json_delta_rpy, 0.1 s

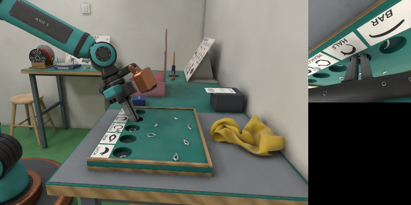R 551 183 29, 50 -2 -87, 5 100 0, 7. Camera 870 -389 303, -37 87 -32, 92 40 1

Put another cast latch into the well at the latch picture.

{"arm": {"position": {"x": -0.1, "y": 0.2, "z": 2.9}, "grip": 0.08}}
